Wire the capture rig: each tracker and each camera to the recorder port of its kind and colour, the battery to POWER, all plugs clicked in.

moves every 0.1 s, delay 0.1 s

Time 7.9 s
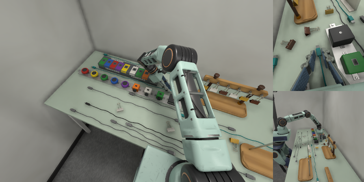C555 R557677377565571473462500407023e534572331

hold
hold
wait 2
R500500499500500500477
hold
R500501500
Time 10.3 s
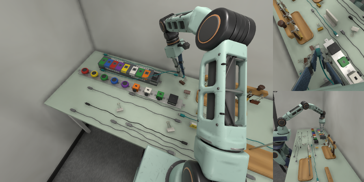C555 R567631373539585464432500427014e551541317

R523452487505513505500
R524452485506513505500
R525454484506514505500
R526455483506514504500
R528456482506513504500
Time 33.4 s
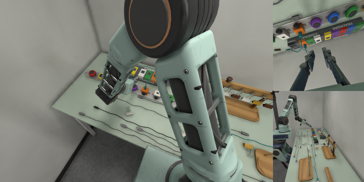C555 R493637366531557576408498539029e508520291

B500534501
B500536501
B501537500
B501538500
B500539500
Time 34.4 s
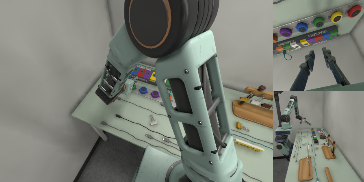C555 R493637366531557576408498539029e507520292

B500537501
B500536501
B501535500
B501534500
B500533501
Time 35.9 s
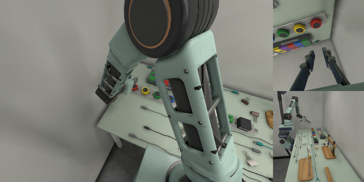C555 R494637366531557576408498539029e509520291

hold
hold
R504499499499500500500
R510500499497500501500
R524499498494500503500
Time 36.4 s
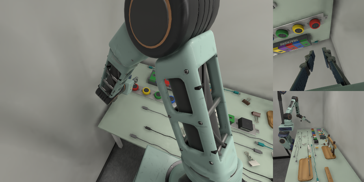C555 R494636366531557576408498539029e509520291

R538498497491500504500
R548497496488500505500
R552498496487500505503
R555498496486500505500
R554499496486500505500
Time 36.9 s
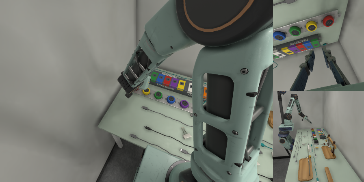C555 R515636364526572565408498540032e525510283

R550500497486500505500
R548500498487500505500
R547500498488500505500
R546500498489500504500
R546501498488499504500
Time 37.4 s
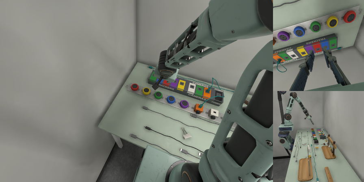C555 R542635362518587545408498540032e540506276

R548501498487499504500
R549501498487498505500
R546502498488494505500
R543502498490490504500
R540502498491486502500e540516503
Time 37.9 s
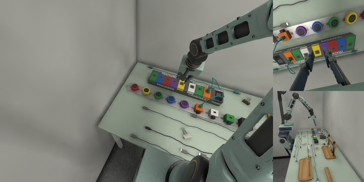C555 R567636361509596525407499537032e562510278

R538502498491484501503
R536502499491483501500
R534503500491483501500
R534503500491484500500
R535503500491484499500
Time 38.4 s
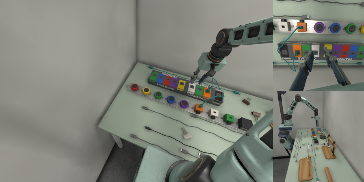C555 R586636360500599511401499512035e581519281

R535503500491483499500
R534504501492483498500
R533504501492484498500
R533504501491484497500
R534505502491483496500
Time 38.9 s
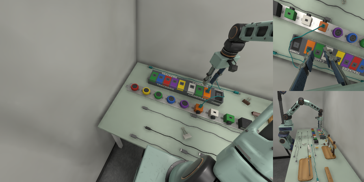C555 R606638360501600492403499478035e591531288

R532505502492483496500
R533505501493484495500
R533505501493484495500
R532506502493483494500e504519513
R532507502493483494500
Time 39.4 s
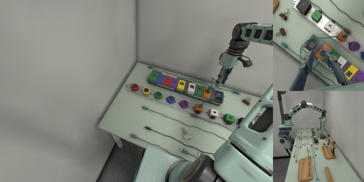C555 R624641361512597479414499449035e594542296

R531507502493484494500
R531507503494484493500
R530508503494483492500
R530509502494483492500
R530510503495483492500
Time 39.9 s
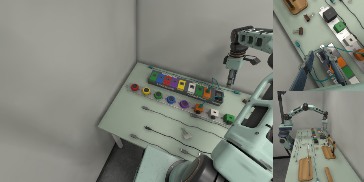C555 R640644362528592473431500427035e595551302

R530511503496483492500
R528511503497484492500
R528513504497484491500
R527514505497483491500
R526516505497483491500e505506499
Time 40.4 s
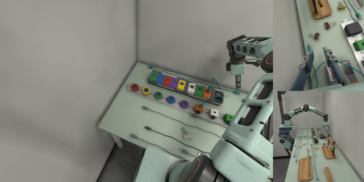C555 R657651363551583478460500408035e595555304

R524518505498484491500
R522521507499484492500
R517522509500486492500
R513520508500489494500
R507516506500493496500
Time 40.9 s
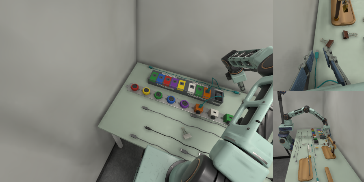C555 R670661367568573492489500401035e597559305

R504508503
R501503502
hold
R500500500500499500500
hold
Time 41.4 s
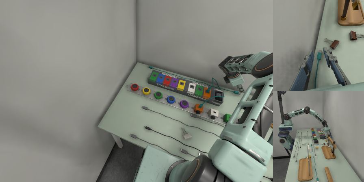C555 R672666368571571496495500400035e597563306

R500500499500500500500
R500501500500501500496
R501504501
R501508503500500500496
R501514505500501500500
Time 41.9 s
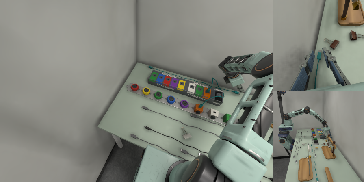C555 R672666369571571496495500400031e597563307

R502517506
R501518504
R501516501
R500512501
R500509500
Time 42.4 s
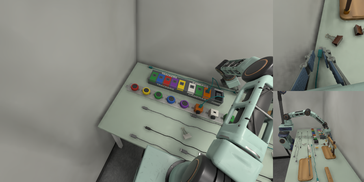C555 R673674370571571496494500400028e596571310

R500505500
R500503500
hold
hold
R500501500500500501472
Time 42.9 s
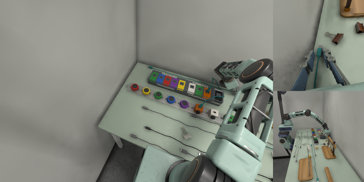C555 R673677370571570496494500400028e596573310

hold
hold
hold
R500501500
hold
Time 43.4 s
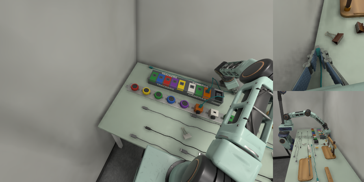C555 R673677370570571496494500400014e596573310

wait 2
R499497500500501500500
R498490499500502501500
R496477496501505504500
R494466492501508507500e507477487
R490461488501511510500
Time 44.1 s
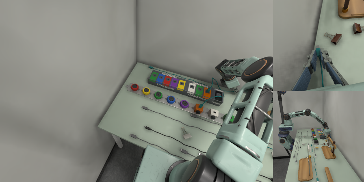C555 R672675370569572494492500400014e596570309

R485463484501513511500
R481466480502514511500
R480469477503515512500
R479472475504515512500
R478474474504515512500
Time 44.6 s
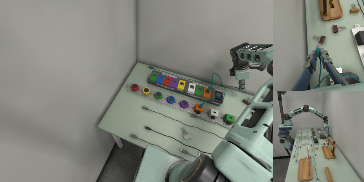C555 R664654361551584484468501405014e599555300

R477477473504515511500
R476479473505515511500e506477472
R475481472505515511500
R475482471506515511500
R474483471507515511500
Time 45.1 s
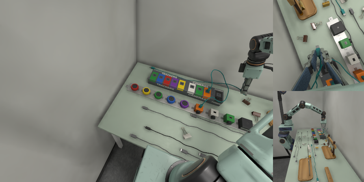C555 R652643348531593482446501416014e601540285

R473484471507515510500
R472485471508515509500
R472487472508515509500
R470488473508514509500
R469489474509514508500
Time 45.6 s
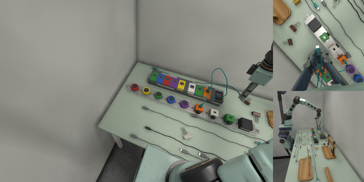C555 R636633332509599492423501436014e597524266

R467490475510515507500
R465491477510515507500e476477465
R464493482510514507500
R462495488510514506500
R463498499511514505500
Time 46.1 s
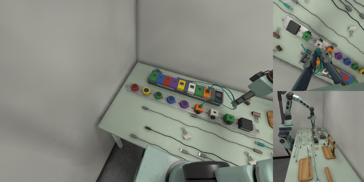C555 R617628319497599510409501459014e584511248

R465502509511514505500
R473506520511514504500
R482508529511515503500
R489510535512514503500
R494513537512514502500
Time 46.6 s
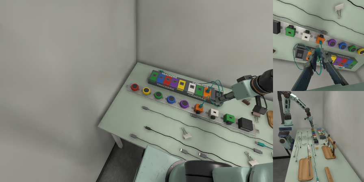C555 R601630326496595531401500485014e574506245

R498515537512514501500
R500515538513515500500
R503516536512515499500
R504519535512514498500
R504521535512514497500
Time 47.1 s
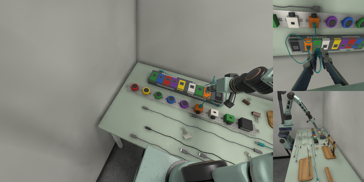C555 R600637345504586550400499510014e581511256

R505523533512514497500
R506524529510513497500
R506524525509512497500
R505522519506509497500
R504518512503505498500
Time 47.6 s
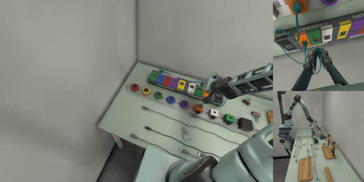C555 R603649362522574563406499534014e587521277

R502512507
R501507504
hold
hold
hold
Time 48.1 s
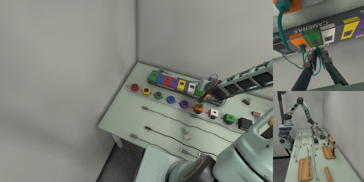C555 R604656367528571565408499540014e589527284

R501502498
R501504497501500500500
R501505497
R501506498
R500507498
R500507499
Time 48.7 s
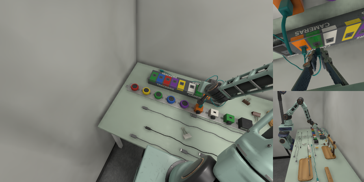C555 R605658366528570566408499540014e591529284

R500505499
R500504500
hold
hold
hold
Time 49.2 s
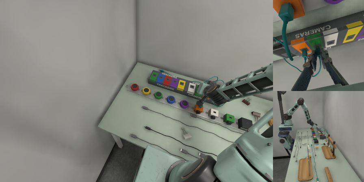C555 R605660365528570566408499540014e593531285

R500504499
R500507499
R500512499498500500500
R499515498497500501500
R499517498496500502500
R499518497495500503500
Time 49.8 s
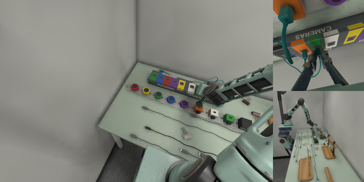C555 R605661366529569566408500540014e594532287

R499513497496500502500
R499510498497500502500
R500507499498500502500
R501504500499500501500
R501503500
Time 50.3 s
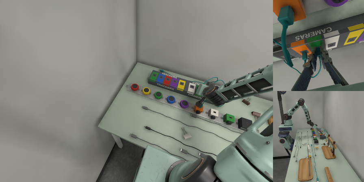C555 R605662366528570566408500540014e594533287

hold
hold
R500501500500500500500
R500499500500500500515
Re503500497
hold
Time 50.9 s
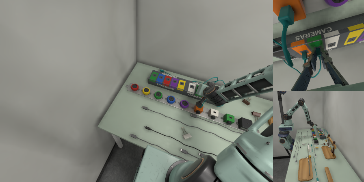C555 R605662365528570566408499539015e594532286

hold
R500499500
R499498498
R498495495
R496488490
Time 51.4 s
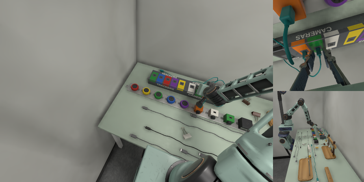C555 R604661365528570566408499539029e594532285

R494481487
R492474487499500501500
R492469489496500501500
R487468496490500503500
R481471504486500505503
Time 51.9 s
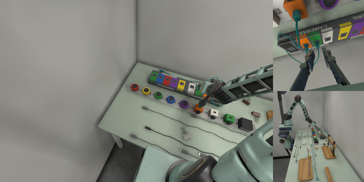C555 R601650359527571564408500540029e585520277

R480479509488500505500
R483488509492500504500
R486493508493500503500
R486494508493500503500
R485493508493500503500
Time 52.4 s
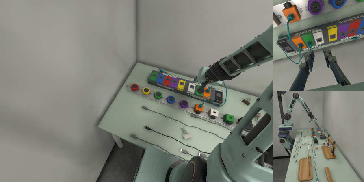C555 R592640362521584549408500540032e559510279

R483494510492500504500
R479494513490500504500
R476495515488500504500
R472496518485501505500
R470498520484502506500
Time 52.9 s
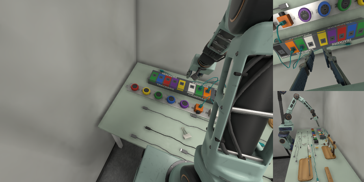C555 R580636370513594532408499540032e539512289

R472501519486506506500
R476502517488511506500
R480503515491514505500
R483503514493515505503
R485503513493516506503
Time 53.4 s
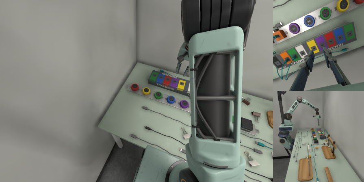C555 R567637379505600508417500556032e529524303

R486504513493517506503
R486505514494517506500
R487506515495516506500
R487506515495516507500
R489507515495516508500
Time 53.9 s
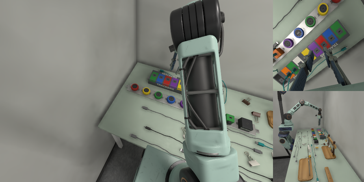C555 R560639387495600496438500579035e529536314

R490507515496517508500
R491508515496517508500
R490508515497516508500
R491509515497516508500
R493509515498517509500
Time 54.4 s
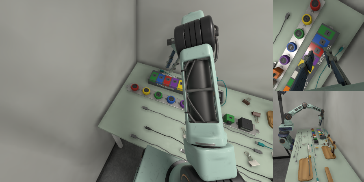C555 R555643394480598492463500593035e536549322

R494510515499517509500
R495510515499517509500
R496511515499517509500
R498511515500516509500
R498512514501516509500
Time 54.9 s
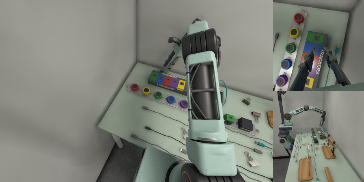C555 R551648403463593498494500600035e545558326

R499512514501517509500
R500513514501517509500
R501513513502516508500e506505501
R502514512503517508500e505501500
R502513512503517508500e507499499
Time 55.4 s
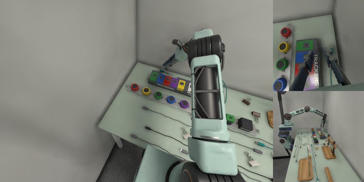C555 R551655410449585513525500597035e551563327

R504513513504517508500e507500499
R505515513504516508500
R505516512504514507500
R504512510503510504500
R503508507501506502500
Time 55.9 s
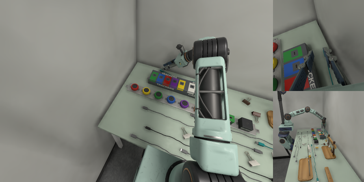C555 R553663417444576534552500585035e555564327

R501504504
hold
R500500500
hold
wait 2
R500503502501502501493
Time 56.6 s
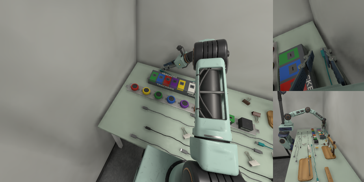C555 R554665419445574538556500583035e556566327

R501507504501504501489
R502513506501505501500
R502516509501507502500
R501518507501506502500
R501517503501503501500
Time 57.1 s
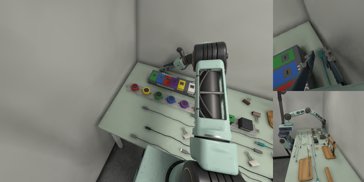C555 R555670421446573543563500578024e557569328

R501514501
R500511501
R500507501
R500504500
hold
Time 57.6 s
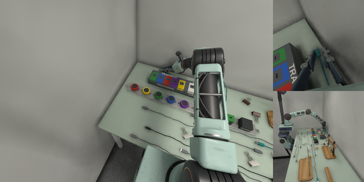C555 R555677422447572545565500576024e558574329

hold
R500500500500500500476
hold
hold
hold
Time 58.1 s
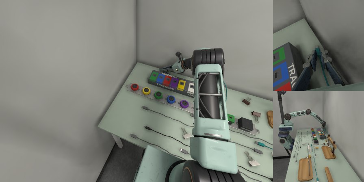C555 R555677422447572545565500576013e558574329

hold
hold
hold
hold
R499496498
R499489496499500499500
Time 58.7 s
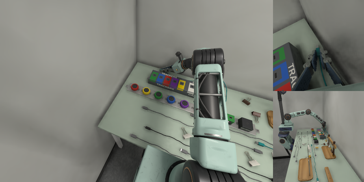C555 R555677422447572545565500576012e558574329

R499476490497500496500
R500464484495500494500
R503457478493500492500e475454489
R508457474491499490500e472457487
R512458470490499489500
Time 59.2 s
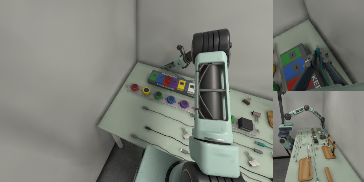C555 R556660414455580540565499576012e551557325

R516460466490500489500
R520464463490500489500
R522468461489500489500
R525472461489500488500
R527474459489500488500
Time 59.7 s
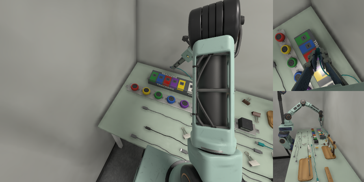C555 R564642397470592527565499576012e540537315

R529478458489499488500
R531481458489499487500e485487488
R532484458489498487500e485490490
R533487458489497487500
R535490457489496487500
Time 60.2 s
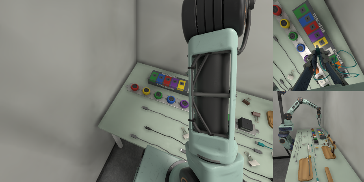C555 R581630373494600507563499577012e532527307

R536493457489495486500
R536496457490495486500
R537498457490495485500
R538502458490495485500
R538505459490495485500e487506503
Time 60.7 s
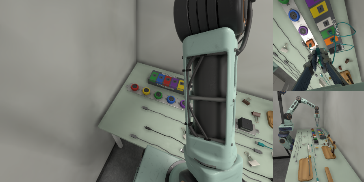C555 R600627349519598489556498583012e527524303

R538509460491495485500e486510507
R537513461491495485500
R537518463491495485500
R537524467492495485500
R534530473493495485500
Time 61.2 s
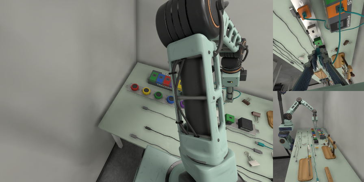C555 R619635328544587477548499588012e522529307

R530535478493495486500
R524537486494496487500
R518535493496496489500
R511530498498497493500
R506523502499499496500
